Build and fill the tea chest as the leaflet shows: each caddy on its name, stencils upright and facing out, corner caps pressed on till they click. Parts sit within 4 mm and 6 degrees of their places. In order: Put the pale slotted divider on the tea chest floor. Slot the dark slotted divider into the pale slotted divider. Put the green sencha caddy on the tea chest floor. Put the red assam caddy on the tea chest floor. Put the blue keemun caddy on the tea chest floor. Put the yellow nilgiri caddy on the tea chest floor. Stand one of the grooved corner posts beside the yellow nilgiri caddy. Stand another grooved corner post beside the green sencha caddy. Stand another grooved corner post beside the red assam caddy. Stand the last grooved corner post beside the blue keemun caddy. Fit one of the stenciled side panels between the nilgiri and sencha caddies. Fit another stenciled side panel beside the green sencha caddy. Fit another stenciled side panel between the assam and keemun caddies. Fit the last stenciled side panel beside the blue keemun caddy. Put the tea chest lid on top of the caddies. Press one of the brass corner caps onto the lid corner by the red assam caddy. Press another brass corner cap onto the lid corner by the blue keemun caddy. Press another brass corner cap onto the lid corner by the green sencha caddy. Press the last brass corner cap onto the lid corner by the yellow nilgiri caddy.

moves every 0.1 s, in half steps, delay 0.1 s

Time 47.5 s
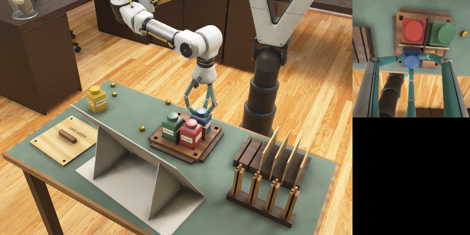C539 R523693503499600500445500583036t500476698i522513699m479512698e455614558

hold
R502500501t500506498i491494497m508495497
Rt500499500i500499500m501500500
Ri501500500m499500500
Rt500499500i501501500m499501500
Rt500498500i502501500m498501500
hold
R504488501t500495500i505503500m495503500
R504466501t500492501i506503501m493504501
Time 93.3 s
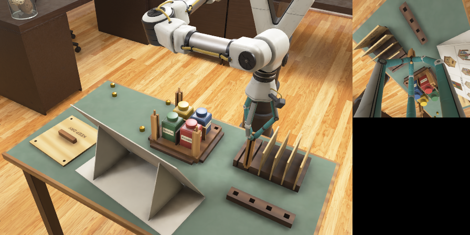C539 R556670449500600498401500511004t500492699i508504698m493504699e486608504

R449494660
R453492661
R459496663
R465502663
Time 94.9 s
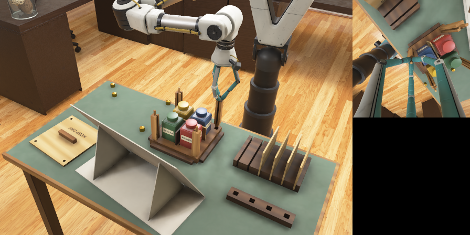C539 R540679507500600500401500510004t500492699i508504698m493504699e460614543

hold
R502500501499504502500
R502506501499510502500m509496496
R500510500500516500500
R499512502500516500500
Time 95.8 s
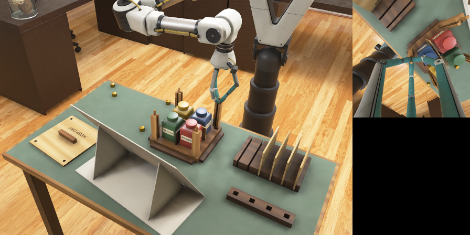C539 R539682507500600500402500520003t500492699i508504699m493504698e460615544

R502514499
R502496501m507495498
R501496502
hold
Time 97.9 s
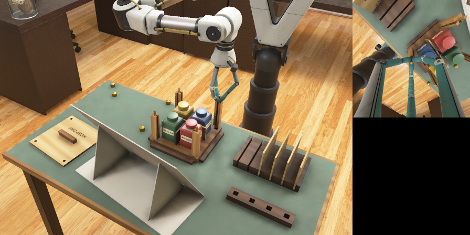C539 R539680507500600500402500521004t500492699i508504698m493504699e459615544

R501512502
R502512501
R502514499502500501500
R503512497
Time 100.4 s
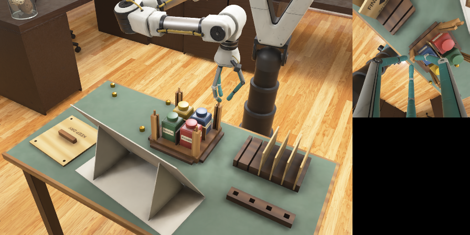C539 R543676502501600502403500525024t500481699i516509699m484510699e462615538

R620500389498528501500
R623510386498530501500
R623518386496530501500
R617528392496526501500
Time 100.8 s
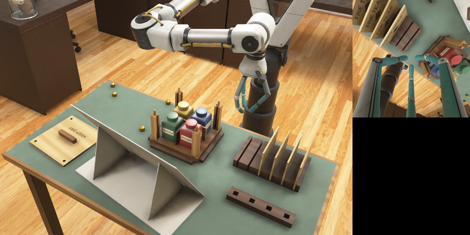C539 R562676484500600502408499540024t500481699i516509699m484510699e478618515

R603542403496522501500
R580550425496516499500
R549554454
R523546479496504499500
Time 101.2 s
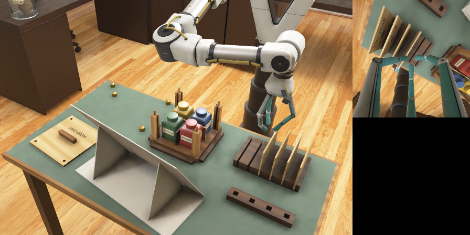C539 R578683468500600501414499551024t500481699i516509699m484510699e496621500

R508528494
hold
hold
hold
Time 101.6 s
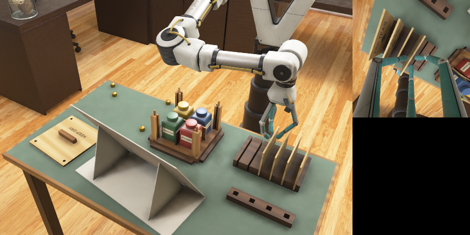C539 R580688466500600500414500551024t500481699i516509699m484510699e498624500

R501522502
R499542502t500502500i499500500m502499500
R499552502t500504500i497499500m503498500
R500546500m503498500
R502528501t500504500i497498500m503498500
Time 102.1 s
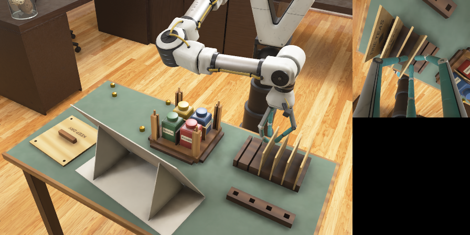C539 R579693466500600500414500551021t500484699i515509699m486509699e498626501

Rt500504501i497498501m503498501
R502504501t500504501i497498501m503498501
Rt500505500i496498500m504498500
Rt500506500i495497500m505497500
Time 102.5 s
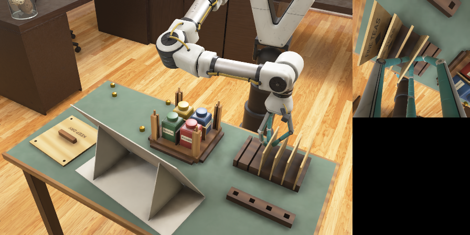C539 R579697466500600500414500551012t500489700i511506700m489506700e498628502

Rt500501500i495497500m505497500
Ri495497500m500499500
Ri495496499m499499499
Rt500507497i496496497m506495497
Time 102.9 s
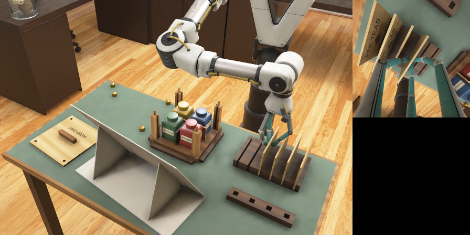C539 R579697466500600500414500551005t500489701i507505700m493505700e498628502

Rt500515494i487491493m516490493
Rt500521492i479486489m524486489
Rt500522491i477485487m523485488
Rt500521492i477485488
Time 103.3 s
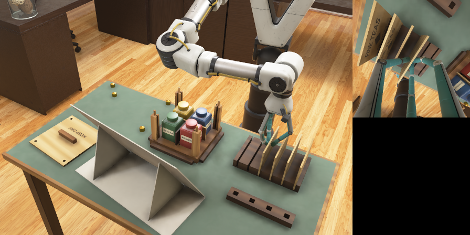C539 R579697466500600500414500551001t500491699i504504699m496504699e498628502

Ri478485489
Rt500520492m523485488
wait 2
R504472501i478485488
R501442502
R492402506
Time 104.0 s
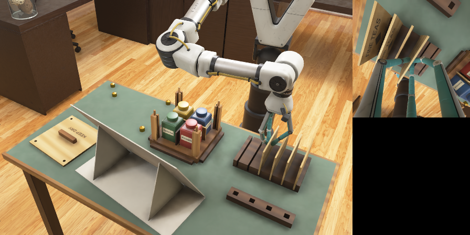C539 R579695466500600500414500551000t500492699i504504699m496504699e498628502

R475380516
R446370528e437406509
R419376543e416406532
R394390557e396396557
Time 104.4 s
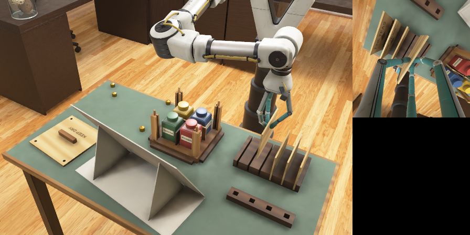C539 R574676469500600499414501551000t500492699i504504699m496504699e494618501

R381406566e389410582
R372420569e386426605
R367432572e392448623
R364440573
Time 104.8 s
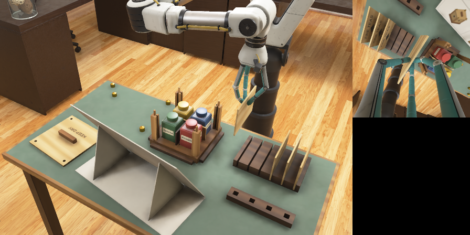C539 R553661479500600499414501551000t500492699i504504699m496504699e475602513

R362444573
R362448573
R362450573
R360454574
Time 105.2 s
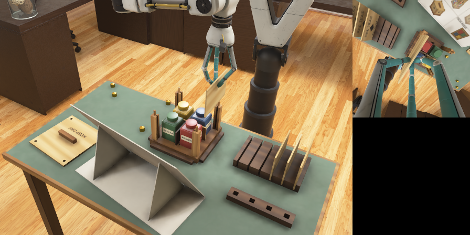C539 R530652491501600499414501551000t500492699i504504699m496504699e459597537

R359460576
R360472574
R367488572
R389514560
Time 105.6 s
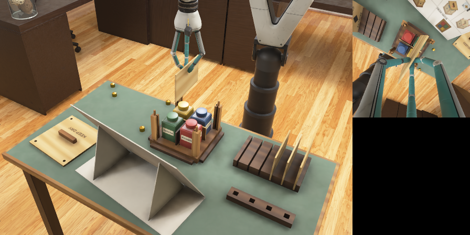C539 R505646503501600499414501551000t500492699i504504699m496504699e451593567

R418538545
R453552526
R480554513
R496536505
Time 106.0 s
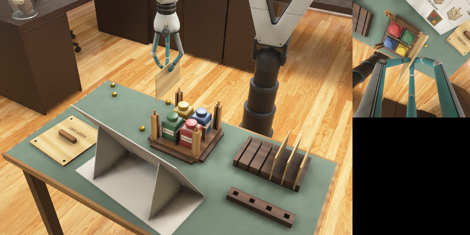C539 R492652511501600500414501551000t500492699i504504699m496504699e451593587

R502518501
hold
hold
hold
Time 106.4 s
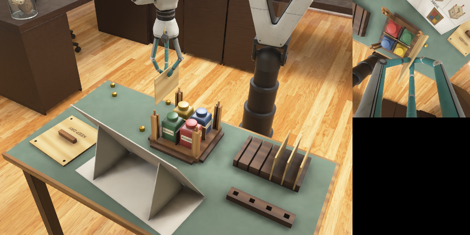C539 R491656511500600500414500551000t500492699i504504699m496504699e452594589

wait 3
R504520501500502500500
R501542502499504498500
R501552502
R501546502
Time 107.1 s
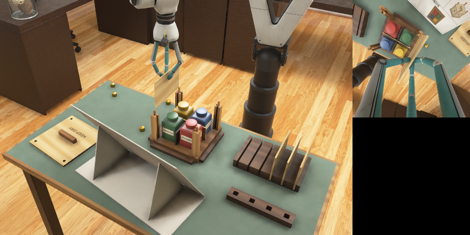C539 R491660511501600500415501552000t500492699i504504699m496504699e452594589

R504534501
R504526499e502498509
R504514499e502496509
Re502496509
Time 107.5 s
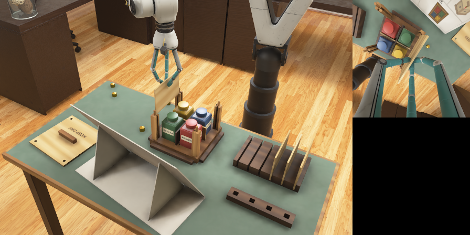C539 R491667511501600500415501553000t500492699i504504699m496504699e452596591

R504500501
hold
hold
R504516501
R504536501
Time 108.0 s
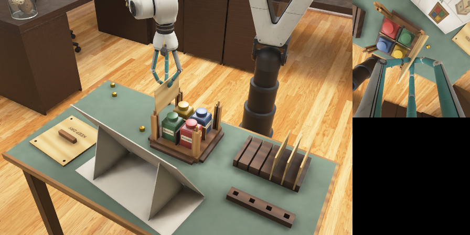C539 R491667511501600499415501553000t500492699i504504699m496504699e452595591

R504558501
R502570501
R502576501
R502578501
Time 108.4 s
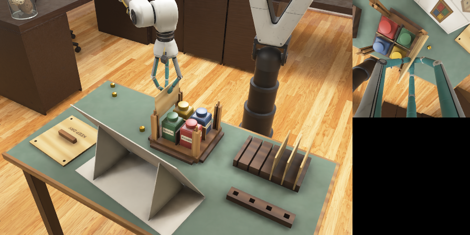C539 R491675511501600500415501553000t500492699i504504699m496504699e452597591

R503572503
R504562501
R504548501
R504534501
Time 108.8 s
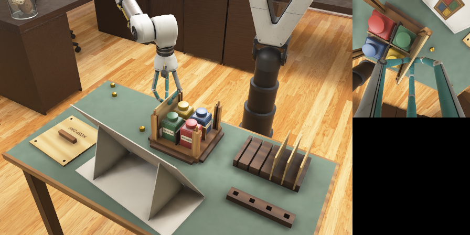C539 R491688511501600500415501553000t500492699i504504699m496504699e452601590

R502518501
hold
hold
hold
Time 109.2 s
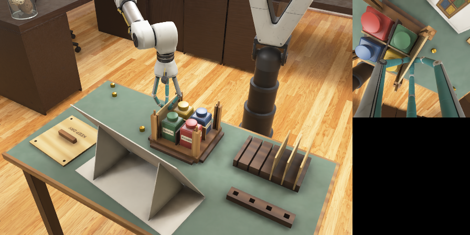C539 R491693511501600499415502553000t500492699i504504699m496504699e452602589

Rt500510497i489492495m512492495
Rt500501500i500500501m500500501
Rt500499500i501500500m499500500
Rt500499500i501501500m499501500
Rt500498499i501500499m499500499
Rt500498499i502501499m498501499
Rt500493500i507503500m493503500
Rt500494500m493503500
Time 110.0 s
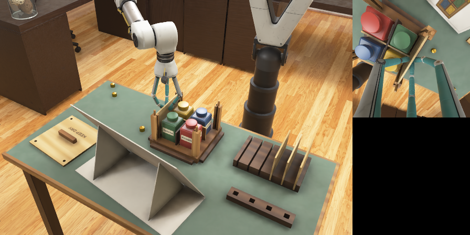C539 R491693511501600499415501553007t500488699i507506699m494506699e452602589

Rt500497500m494501500
Ri502500500m497500500
R504486501t500498500i503501500m496501500
R504464501i503501500
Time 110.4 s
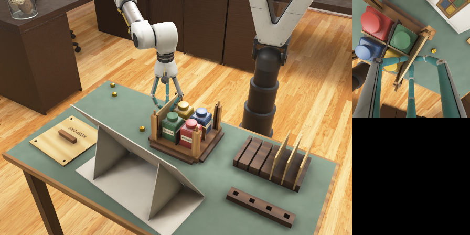C539 R491693511501600499415502553020t500483699i513509700m486508699e452602589

R512446495e498478501
R529436486e496484484
R561442470
R597452453
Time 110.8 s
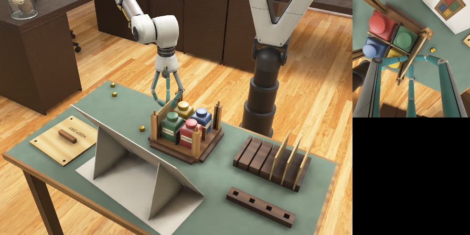C539 R492686510501600499415502553025t500481699i516510700m483510699e452600588

R624468438
R641480430
R648488426502498501500e525536328
R648492426
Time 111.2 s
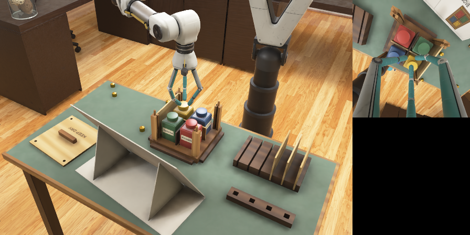C539 R510680501501600499415501553025t500481699i516510700m483510699e452604568

R648494426
R648496428
R648494428
R648494428498500501500
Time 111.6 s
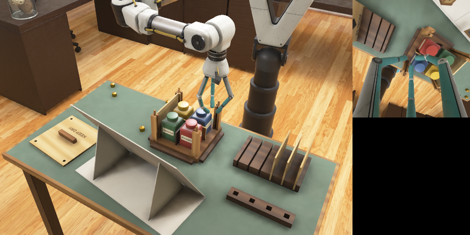C539 R534679488501600500415501552025t500481699i516510700m483510699e461610538

R650496427
R650496429
R650498429500498500500
R648502428
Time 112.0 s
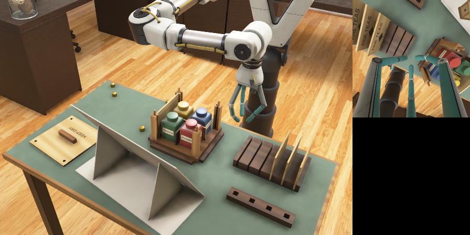C539 R559679476500600500415500552025t500481699i516510700m483510699e479614512

R636514433
R619526443
R587538459
R552544478
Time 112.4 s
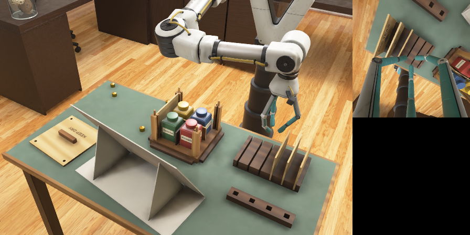C539 R582681464500600501414499551025t500481699i516510700m483510699e500616496

R524538490
R509524498
hold
hold
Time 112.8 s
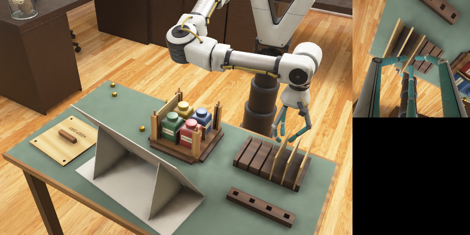C539 R588687461500600501414500551025t500481699i516510700m483510699e506619494

hold
R502498501
R502502501
R500520500
R500540500t500502500i498498500m502499500
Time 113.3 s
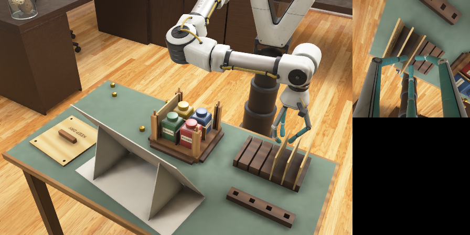C539 R588688461500600500414500551025t500481699i516510700m483510699e506619494

R499550502t500504500i496497500m504498500
R500546500499502502500i496497500
R502530501t500504500i495498500m504498500
Rt500504500i495498500m503498500
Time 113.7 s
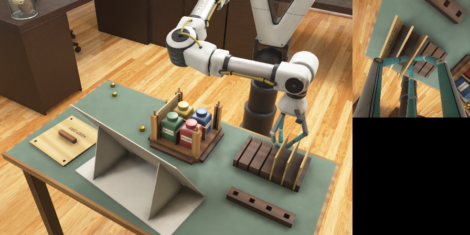C539 R588695461500600500414500551018t500484699i513507700m487508699e506622495

R504502501500500500500t500504500i495498500m503498500
Rt500504500i496497500m503498500
Rt500504500i496497500m503498500
Rt500499500i500499499m504498500
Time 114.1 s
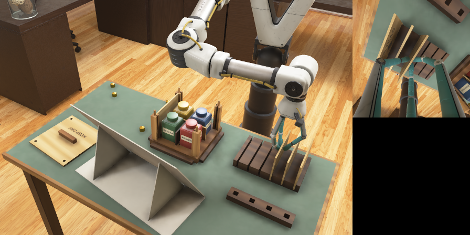C539 R588697461500600500414500552008t500489699i507505700m490506699e506623495

Ri500499499m504498500
Rm504497500
Rm504497500
Rt500503499i497498499m503498498
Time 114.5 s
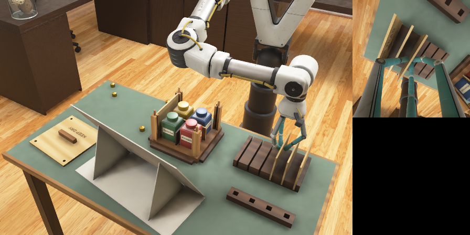C539 R588697461500600500414500552005t500487699i507504699m494504700e506623495

Rt500511496i487493495m512493494
Rt500518493i479488490m520488489
Rt500518493i478487489m522487489
Ri478487489m522487489
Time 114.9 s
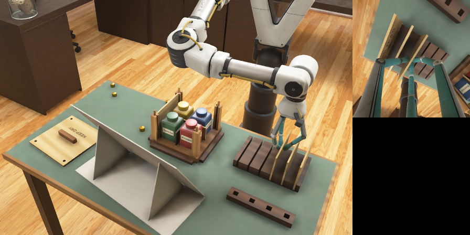C539 R588697461500600500414500552001t500490698i505503699m496503699e506623495

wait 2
R501476502
R499452502
R493428504500498500500
R477420506500492500500
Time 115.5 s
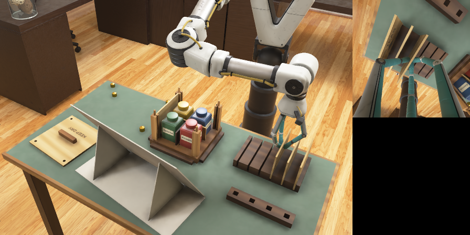C539 R588694461500600500414500552000t500490698i504503698m497503698e506622495

R446412514500480500500
R413412521500466500500
R386416527500450500500
R370422531500440500500
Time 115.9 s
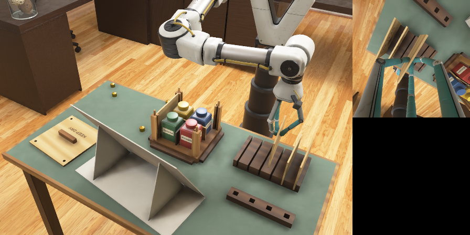C539 R580680463500600500410500544000t500490698i504503698m497503698e498614497

R363430533502430501500
R361432533501422502500
R361434533501416502500
R363434533501412502500
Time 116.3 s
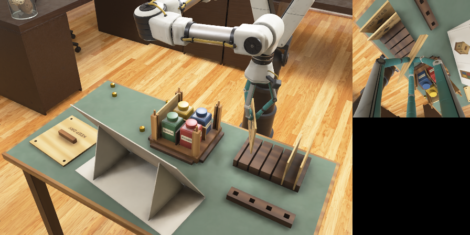C539 R557668468501600499400501507000t500490698i504503698m497503698e479605509

R362434531502412501500
R361438533502412501500
R360440532502414501500
R359446534501418502500
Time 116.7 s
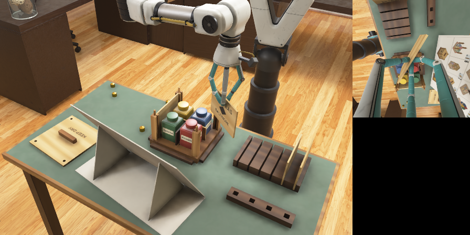C539 R534658473501600500409500458000t500490698i505503698m497503698e464598527

R361454533499426502500
R368468531499436502500
R392490527502452501500
R419512520502468501500
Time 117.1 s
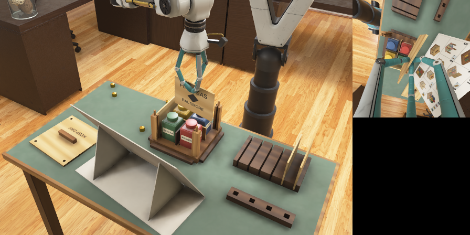C539 R510650478500600499436500423000t500490698i505503698m497503698e455594546

R455532512501482502500
R480540505499492502500
R498530501
R502514501
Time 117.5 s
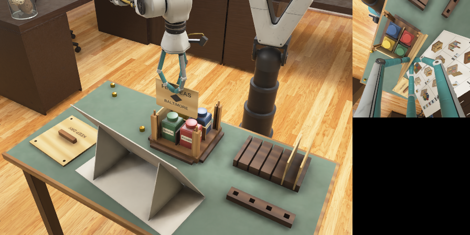C539 R499654481500600500448500415000t500490698i505503698m497503698e453595555

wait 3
R504498501
hold
hold
R500512500
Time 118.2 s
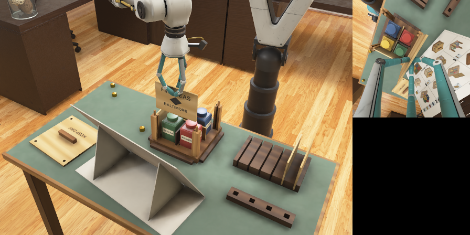C539 R498656481500600500448500415000t500490698i505503698m497503698e453596555

R498526499501502498500
R498540499
R500544500
R502538501498502499500
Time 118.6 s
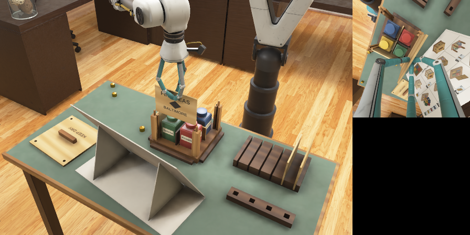C539 R498661480501600500447501415000t500490698i505503698m497503698e453598556

R501528502
R503520503
R501516502
hold
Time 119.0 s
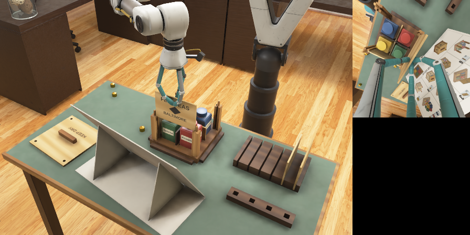C539 R498666481501600500447500415000t500490698i505503698m497503698e453600557

hold
hold
R504498501
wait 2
R504516499
R504536499
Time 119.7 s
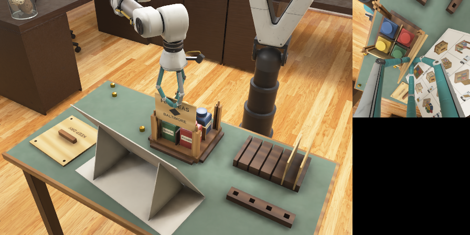C539 R498667481501600499447500415000t500490698i505503698m497503698e453601557

R504558501
R502570501e503520505
R502576501e502520507
R503578503
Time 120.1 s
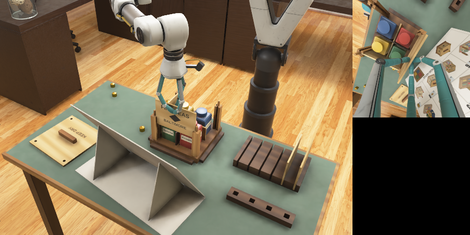C539 R498676480501600500447500415000t500490698i505503698m497503698e453603558

R503570503
R503562503
R502546501
R502534501
